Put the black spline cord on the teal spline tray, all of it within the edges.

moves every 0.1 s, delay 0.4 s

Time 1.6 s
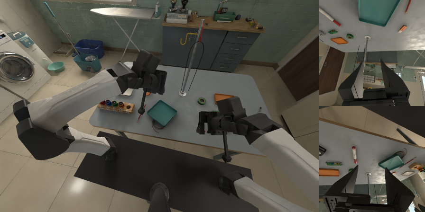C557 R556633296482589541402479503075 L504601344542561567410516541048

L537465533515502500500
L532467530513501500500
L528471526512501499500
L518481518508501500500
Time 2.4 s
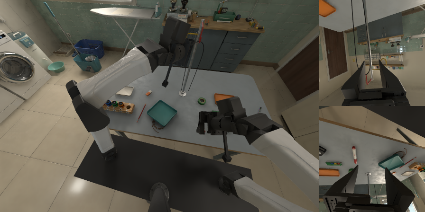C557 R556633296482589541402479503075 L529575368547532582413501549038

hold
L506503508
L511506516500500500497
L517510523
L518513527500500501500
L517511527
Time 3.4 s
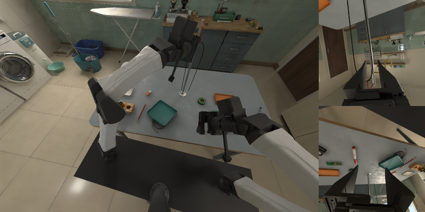C557 R556633296482589541402479503075 L536577378547531583413500550032

L500503501
hold
hold
hold
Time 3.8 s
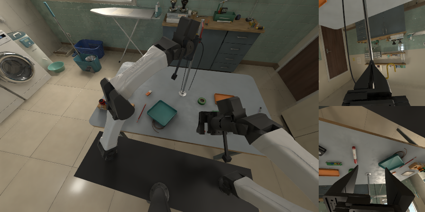C557 R556633296482589541402479503075 L539578382547530583413500549001

hold
L500495500502501501500
L500487499505501502500
L499478498507501502500
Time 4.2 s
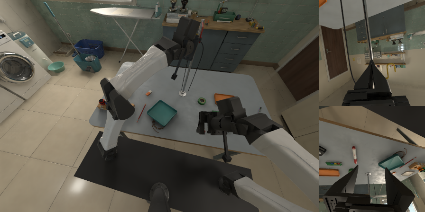C557 R556633296482589541402479503075 L539578382547530583413500549001

L501471494509502502500
L501468489510504503500
L500471484510505505500
L496477478508506507500
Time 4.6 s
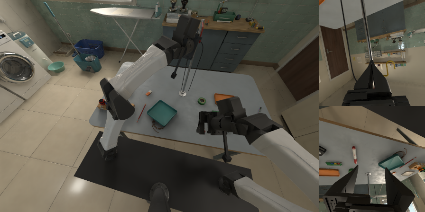C557 R556633296482589541402479503075 L539574381547527584413496550001

L492481473506508508500
L485487471504509510500
L479493471502510511500
L472500475501510512500
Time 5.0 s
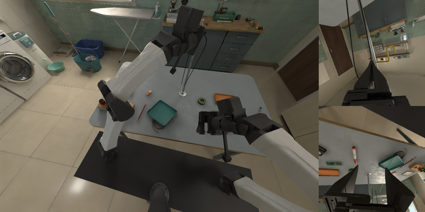C557 R556633296482589541402479503075 L539565377550521584417485554001

L468504480501510511500
L464507485500510511500
L459508489500509511500
L457507491500509511500
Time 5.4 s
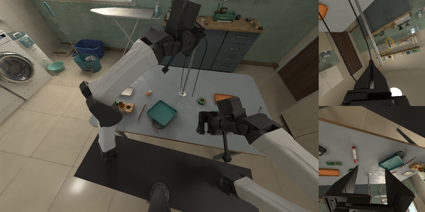C557 R556633296482589541402479503075 L531562366558526577428470563001

L457507491500509511500
L457507492500509510500
L457508491501509510500
L458508489501509510500
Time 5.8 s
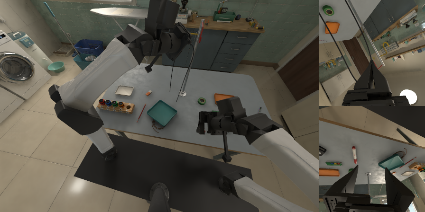C557 R556633296482589541402479503075 L516565361563534570442461571001

L460507487500509510500
L462507487500508510500
L464507489500508509500
L468506490500507508500
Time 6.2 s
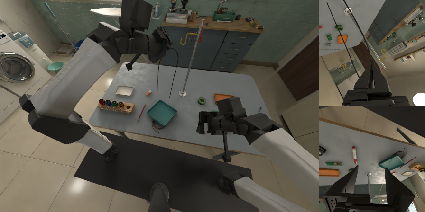C557 R556633296482589541402479503075 L500568358565543563457453577001

L474504492500506506500
L485503494
L494501497
hold
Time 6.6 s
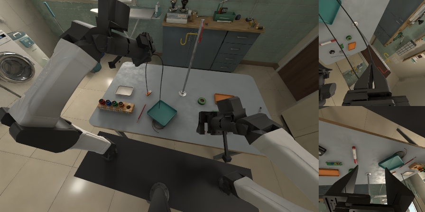C556 R557632299482589542402479504075 L487569358566551555472448581001

hold
hold
L499499499
hold
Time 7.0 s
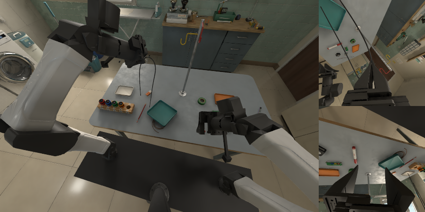C557 R556633296482589541402479503075 L482571353565553554475448582001

hold
hold
hold
hold
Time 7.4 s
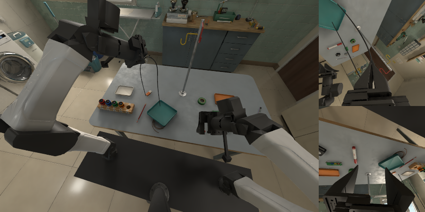C557 R556633296482589541402479503075 L482571353565553554475448582001

hold
hold
hold
hold
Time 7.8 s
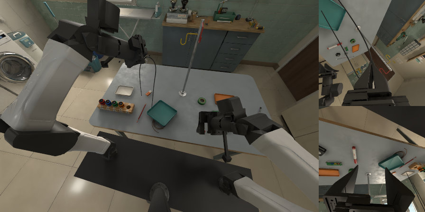C557 R556633296482589541402479503075 L482571353565553554475448582001

hold
hold
hold
hold
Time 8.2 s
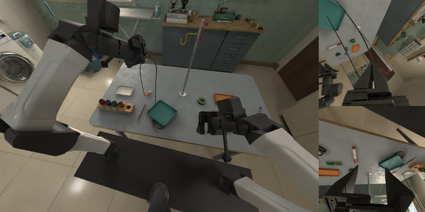C557 R556633296482589541402479503075 L482571353565553554475448582001

hold
hold
hold
hold
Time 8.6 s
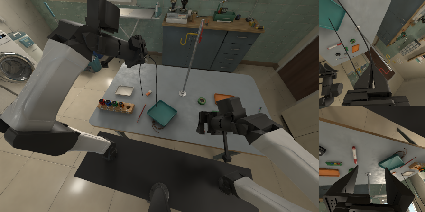C557 R556633296482589541402479503075 L482571353565553554475448582001

hold
hold
hold
hold
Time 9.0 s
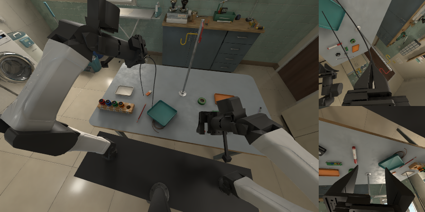C557 R556633296482589541402479503075 L482571353565553554475448582001

hold
hold
hold
hold
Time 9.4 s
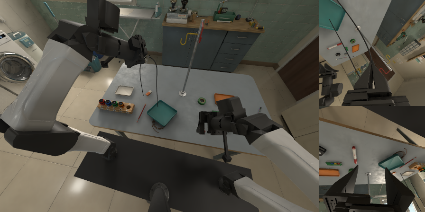C557 R556633296482589541402479503075 L482571353565553554475448582001

hold
hold
hold
hold
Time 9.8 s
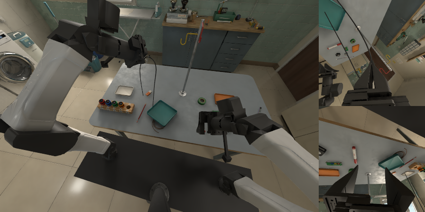C557 R556633296482589541402479503075 L482571353565553554475448582001

hold
hold
hold
hold
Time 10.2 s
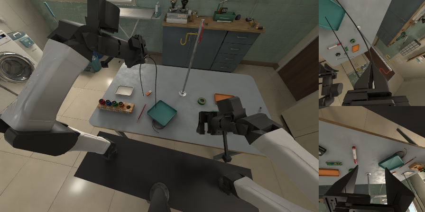C557 R556633296482589541402479503075 L482571353565553554475448582001

hold
hold
hold
hold
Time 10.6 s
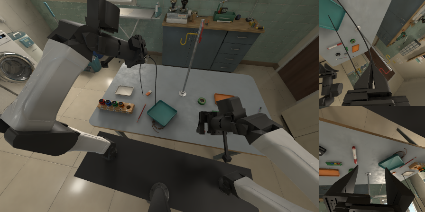C557 R556633296482589541402479503075 L482571353565553554475448582001

hold
hold
hold
hold
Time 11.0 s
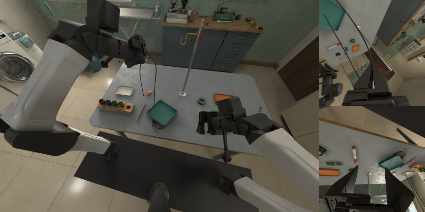C557 R556633296482589541402479503075 L482571353565553554475448582001

hold
hold
hold
hold
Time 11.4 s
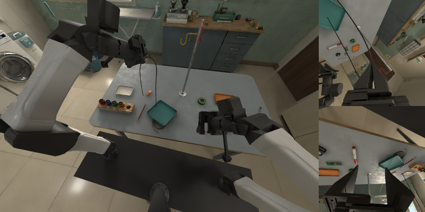C557 R556633296482589541402479503075 L482571353565553554475448582001

hold
hold
hold
hold
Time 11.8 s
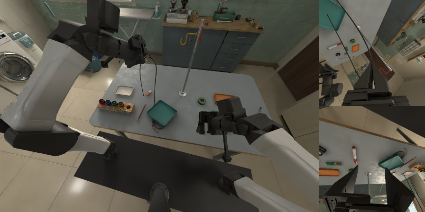C557 R556633296482589541402479503075 L482571353565553554475448582001

hold
hold
hold
hold
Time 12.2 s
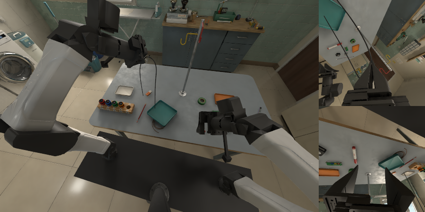C557 R556633296482589541402479503075 L482571353565553554475448582001

hold
hold
hold
hold
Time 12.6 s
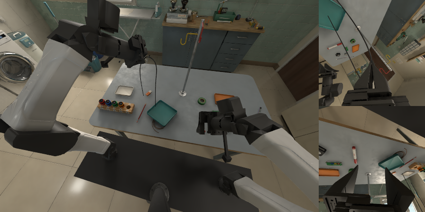C557 R556633296482589541402479503075 L482571353565553554475448582001

hold
hold
hold
hold
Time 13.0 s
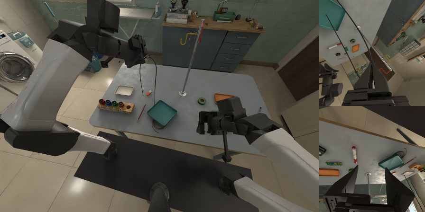C557 R556633296482589541402479503075 L482571353565553554475448582001

hold
hold
hold
hold
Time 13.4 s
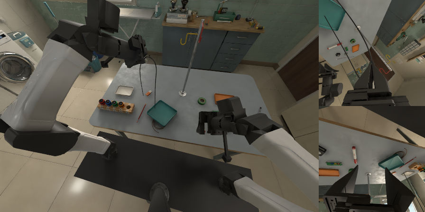C557 R556633296482589541402479503075 L482571353565553554475448582001

hold
hold
L501516495502503503500
L503533492503505507500
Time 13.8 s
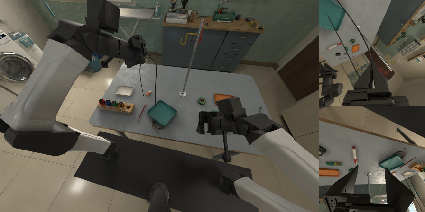C557 R556633296482589541402479503075 L482571353565553554475448582001

L508546487502505509500
L516545485503505508500
L524543483503505507500
L527541484502504507500
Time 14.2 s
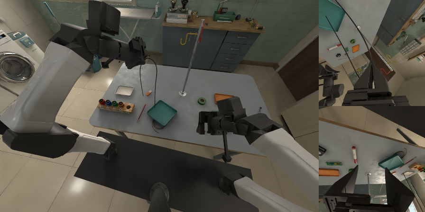C557 R556633296482589541402479503075 L483577352565555553480445581001

L531541487501503506500
L533543492500502505500
L534545501498501505500
L534547508497499504500
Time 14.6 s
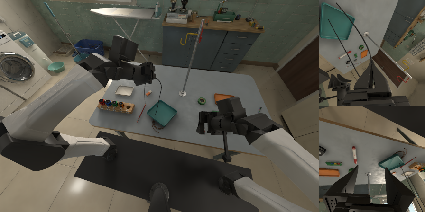C556 R557632299482589542402479504075 L491591350563560550491442581001

L532546513495497502500
L530546515493496501500
L528547516491494500500
L525546515490492499500
